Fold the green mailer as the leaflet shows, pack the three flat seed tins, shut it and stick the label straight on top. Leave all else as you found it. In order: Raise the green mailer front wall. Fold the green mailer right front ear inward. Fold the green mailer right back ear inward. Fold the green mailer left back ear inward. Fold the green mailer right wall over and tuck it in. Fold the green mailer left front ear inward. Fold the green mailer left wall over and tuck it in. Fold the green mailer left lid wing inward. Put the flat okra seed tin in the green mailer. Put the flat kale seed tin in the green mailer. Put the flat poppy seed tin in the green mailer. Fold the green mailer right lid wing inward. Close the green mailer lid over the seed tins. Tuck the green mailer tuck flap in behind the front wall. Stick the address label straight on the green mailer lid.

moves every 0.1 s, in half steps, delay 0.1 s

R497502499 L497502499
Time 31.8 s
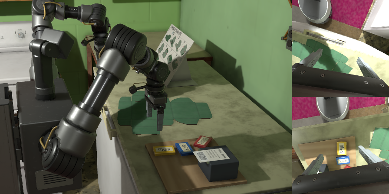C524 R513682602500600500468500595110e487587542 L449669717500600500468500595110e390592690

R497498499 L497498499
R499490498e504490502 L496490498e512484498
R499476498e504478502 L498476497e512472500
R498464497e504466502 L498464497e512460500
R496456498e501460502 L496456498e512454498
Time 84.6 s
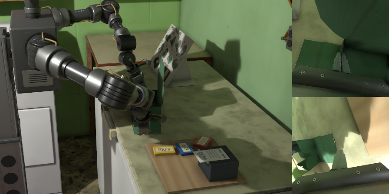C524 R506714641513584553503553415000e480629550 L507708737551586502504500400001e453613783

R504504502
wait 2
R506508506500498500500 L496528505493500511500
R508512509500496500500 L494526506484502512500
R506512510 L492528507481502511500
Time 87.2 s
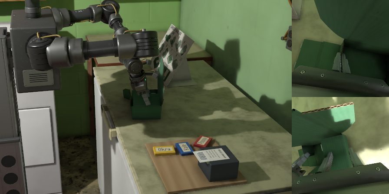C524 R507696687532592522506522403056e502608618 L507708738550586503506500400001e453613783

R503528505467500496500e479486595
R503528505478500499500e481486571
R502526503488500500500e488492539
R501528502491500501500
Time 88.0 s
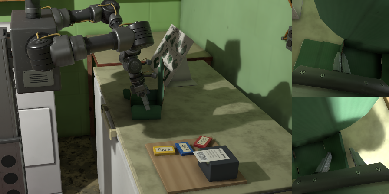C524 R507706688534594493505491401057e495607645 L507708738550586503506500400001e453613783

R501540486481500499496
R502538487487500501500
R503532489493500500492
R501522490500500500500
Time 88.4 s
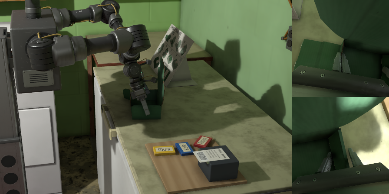C524 R507713686535592481505477403049e492614653 L507708738550586503506500400001e453613783

R501510490507500500482
R502504492514500501500
R503504494523500500490
R503506498528500500490
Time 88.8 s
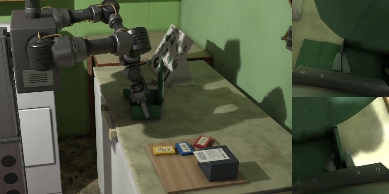C524 R506715684535593485505482402024e494615649 L507708738550586503506500400001e453613783

R504504502529500502482
R503502501519500501500
hold
hold
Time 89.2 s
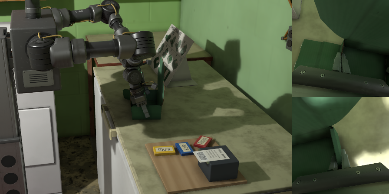C524 R507715685534594502506500400008e499615637 L507708737550587503505500400001e453613783

R502510499500502500497
R502520499
R502528499
R502534499500502500508
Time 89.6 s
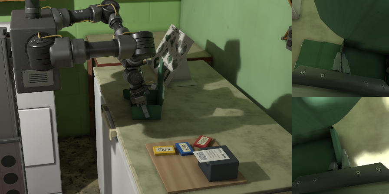C524 R507715685534594502506500400008e499615636 L507708737550587503505500400001e453613783

R502538499
R502542499
R502544499
hold
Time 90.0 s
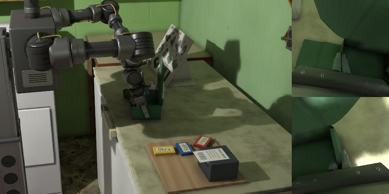C524 R507716685536593502506500400009e499616637 L507708737550587503505500400001e453613783

R502532499e501514502
R502522499e501506502
Re501506502
hold
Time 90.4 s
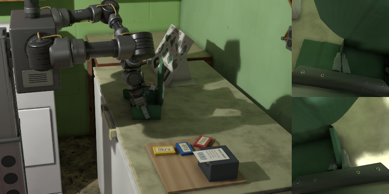C524 R507716685536593502506500400009e498616637 L507708737550587503505500400001e453613783

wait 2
R502524499
R502528499
R502532499
R502536499
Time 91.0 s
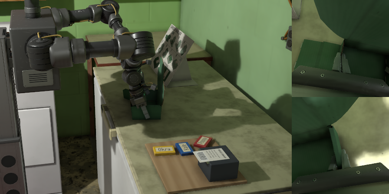C524 R507716685536593502506500400008e498616637 L507708737550587503505500400001e453613783

R502540499
R502542499
R502544499
hold
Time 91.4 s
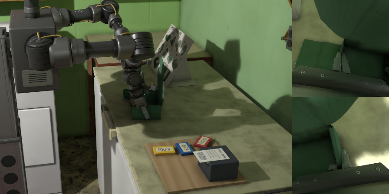C524 R507717685536593502506500400009e498616637 L507708737550587503505500400001e453613783

R502532499
R502524499
R502522499
hold
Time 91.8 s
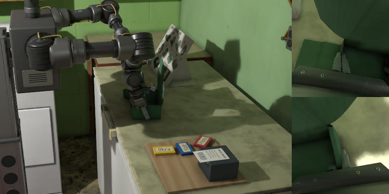C524 R507718685536593502506500400009e498617637 L507708737550586503505500400001e453613783

hold
R503514501500502504510
R503506501
hold
R504504502
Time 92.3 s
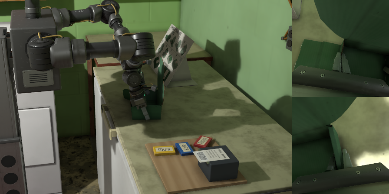C524 R507718685535594502506500400019e498617637 L507708737550587502505500400001e453613783

R510496501500500493500
R520488502501500481491
R526484501500500477500
R528486500500500477500
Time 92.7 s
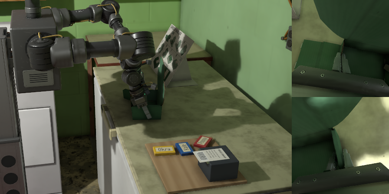C524 R509716685542591503506500400019e498616639 L507708737550587502505500400001e453613783

R528490500500500477500
R530492504502502476500
R524504505501502481500
R515516505
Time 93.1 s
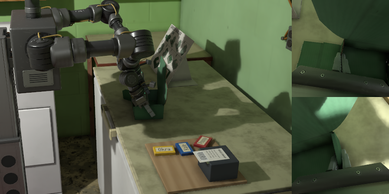C524 R514713685554584505507501400011e497615641 L507708738550587502506499400001e453613784

R510524506499504494500
R510530506
R510536506
R510542506499504494497
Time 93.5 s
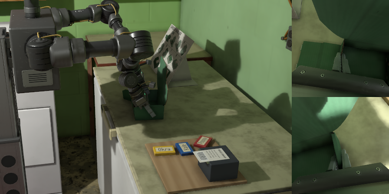C524 R514714685555583505507501400011e497616641 L507708737550587503506500400001e453613783

R510542506
R510542506499504494500
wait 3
R510540506
R510528506e492514526
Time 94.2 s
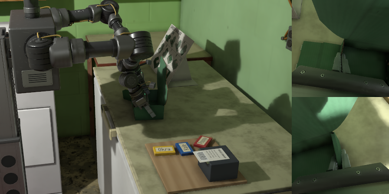C524 R514714685555583505507501400010e497617641 L507708737550587503506500400001e453613783

R510516506
R510514506
hold
hold
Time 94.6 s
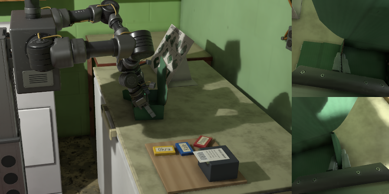C524 R514714685555583505507502400010e497616641 L507708738550587503506500400001e453613783

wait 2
R507508505497496495500
R505504504497490495503
R504498502497492495500
R504494502499496494500
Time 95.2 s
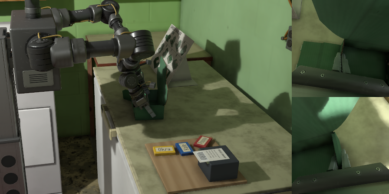C524 R514714685555583506510501401009e497615641 L507708738550587503506500400001e453613783

R506492503
R511496503
R517498502
R521502504
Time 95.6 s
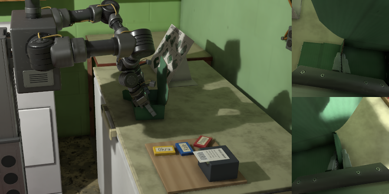C524 R515712685557582507512500401013e497614641 L507708738550587502506499400001e453613784

R524504505
R520506507
R514506508
hold
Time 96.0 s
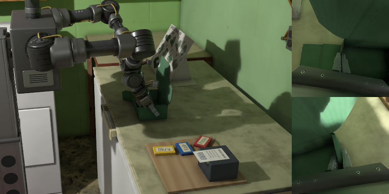C524 R519712685557582507513500401013e498614638 L507708738550587503506499400001e453613784

hold
hold
hold
R503502505495490496500
R506502503490482494500
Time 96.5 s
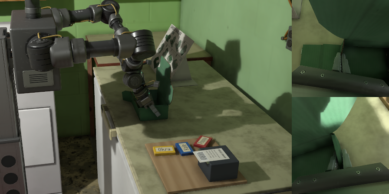C524 R519713685557582508514500401014e498614638 L507708738550587503506500400001e453613784

R505502501492486493500e502504499
R503504501496494498497
R501504502499498498509
R500504504499500498497
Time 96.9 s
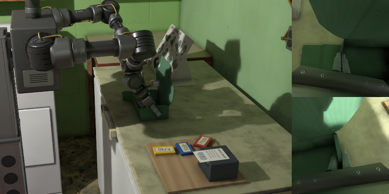C524 R520713684558581509522495403011e499615637 L507708738550587503506500400001e453613784

hold
R499504503500500500497
hold
R502504503497500499497
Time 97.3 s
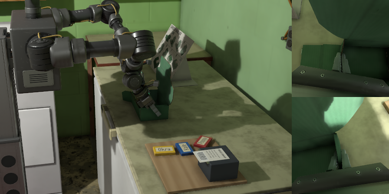C524 R520712684558580510523496403010e499615637 L507708738550587502506500400001e453613784

R502504503497502499500
R502506503
R504514502
R504520502
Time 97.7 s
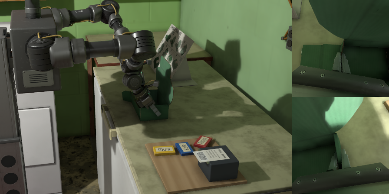C524 R520712685558581512523497403009e499615636 L507708738550587503506500400001e453613784

R504526502
R503534501e495532512
R503542501e497548506
R503548501e497548511
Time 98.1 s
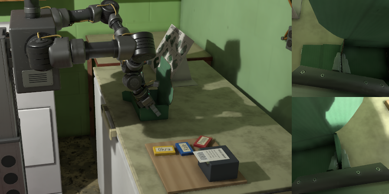C524 R520712685558580512523498403008e499616634 L507708738550587503506500400001e453613783

R503554501e494546517
R503558501
R506508503500500500500 L506508503500500500500
hold
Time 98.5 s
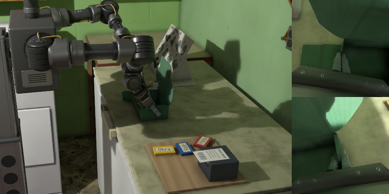C524 R520713685559580513523498403009e500619633 L507708738550587503506500400001e453613783

hold
hold
hold
R499508498 L499508498
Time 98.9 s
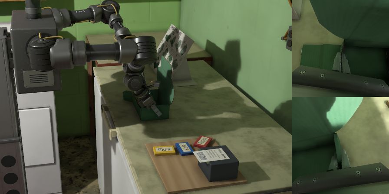C524 R521713685558580513524499403008e500618632 L508708738550586503506500400001e453613784

hold
hold
hold
hold
L500502500500500500500
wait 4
L499502498500500500525
hold
hold
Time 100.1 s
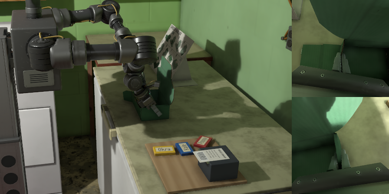C524 R521713685558580513523499403008e500618632 L508708738550586503506499400001e453613784

hold
hold
hold
hold
L498498501501500502500
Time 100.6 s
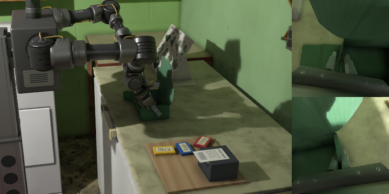C524 R521713685558580513523499403008e500618632 L508708738550586503506499400026e453613784

L497488499501500502508
L492468498
L484456493491488505500
L479454487477460516500
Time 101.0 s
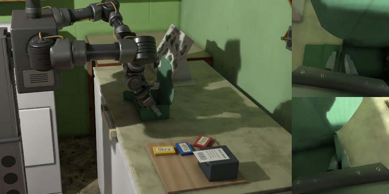C524 R521713685558580513523499403008e500618632 L507703738549587503507499400034e452610784

L474466478462434526500
L467482466453420531500e504492491
L461496456448412534500
L461504448447410537500
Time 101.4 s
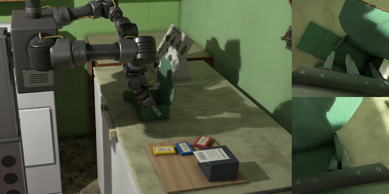C524 R521713685558580513523499403008e500618632 L501697732533595497554479418034e452606783

L463508447447410537500
L465508446449410536500
L466508445448412534500
L466506445448410534500e479556535
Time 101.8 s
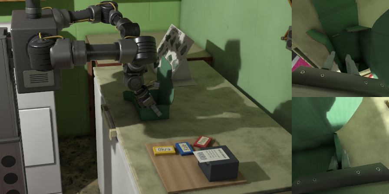C524 R521713685558580513523499403008e500618632 L494698721516596476595479478034e451614787

L474518455457426529500
L488544475477460516500
L500568493
L503576501
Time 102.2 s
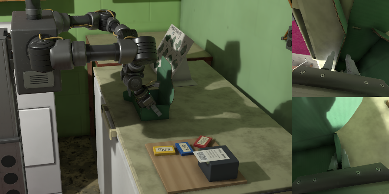C524 R521713685558580513523499403008e500619632 L490703714515590459597495523034e447626792

L503564501499502503494
L503536501499500505500
L502512499497500506500
L500504500499500505494
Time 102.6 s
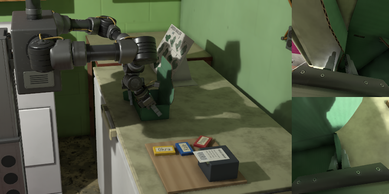C524 R521713685558580513523499403008e500619632 L491714714512590459597497523028e447634791

hold
L498502501500500500494
hold
L500502500500500500494
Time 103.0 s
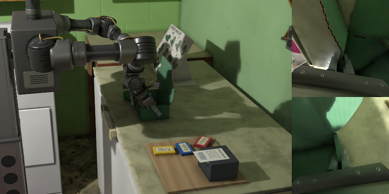C524 R521713685558580513523499403008e500619632 L490714714511590458597499523016e447634790

hold
L502502499500500500497
hold
L502502499500500500497
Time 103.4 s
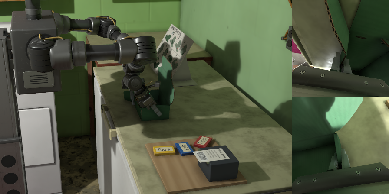C524 R521713685558580513523499403008e500619632 L490714714511590458597498523007e447634791

hold
hold
R500502500500500500500
hold
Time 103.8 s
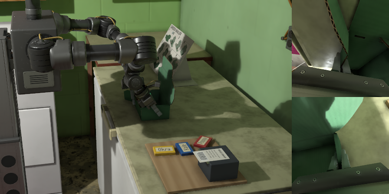C524 R521712685558581512522499403008e500618632 L491714714515590459597494523003e446634791

L496506498499500510497
hold
R500502500500500500500
L495508496499500510504
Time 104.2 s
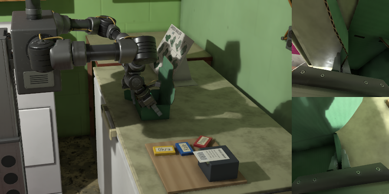C524 R521712685557582512522499403008e500618631 L491713714514590459597495523002e446634791

hold
hold
R500502500500500500500
hold
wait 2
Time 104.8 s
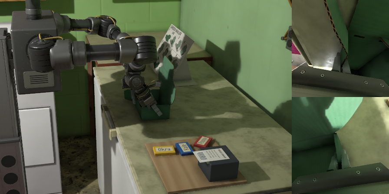C524 R521712685556582512523499403008e500618631 L491713714514590459597495523003e447634791

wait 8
R497514499498500504500 L495508499498500508500
R496526500498500508500
R497534499496500514500 L495510499499500510500
R500542500496500516500
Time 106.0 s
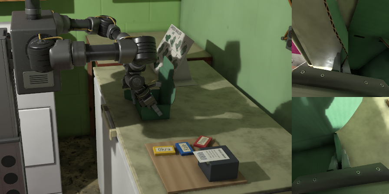C524 R521712685556582512523499403008e500618631 L491713714513590459597496523003e447634791

R505548501495500515500
R508552502
R510554501495502512500
R511554503496502509500
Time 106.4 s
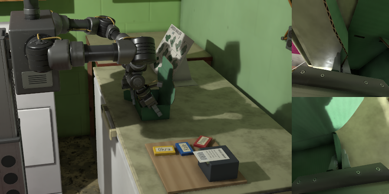C524 R521713685553584512523500403009e500619629 L491714714514590459597495524003e447635790

R514552504498502501500
R516550504499502491500 L498504504497502511500
R516548504501502486500
R506508503500500500500 L506506503500500500500
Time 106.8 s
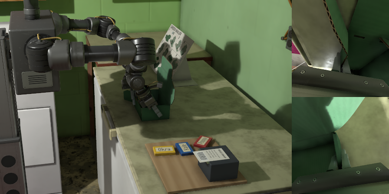C524 R521714685554584513523500403009e500620629 L491714714513590459597497524003e447635790

hold
hold
L500506500
R499506498
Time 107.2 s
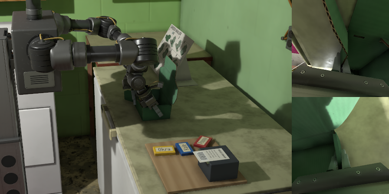C524 R522714686553584513524500403009e501619629 L492714714513590459597497524003e447635791

L499506498
hold
hold
hold
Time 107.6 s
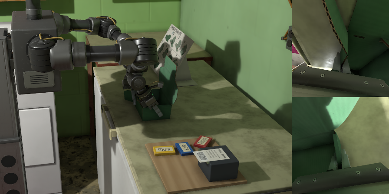C524 R522714686553584513524500403008e501619629 L492714714513590459597497524002e447635790

L499506498
R499502498500500500500
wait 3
R499504498500500500505
R501504497500502500504
hold
R503502498501500497500
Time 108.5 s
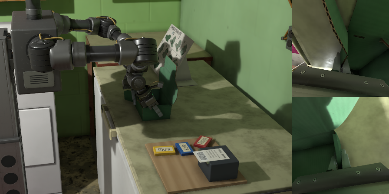C524 R522714686553584513524500403012e501619629 L492714714513590459597497524002e447635790

R512500500
R522500501
R524502502
R524506502
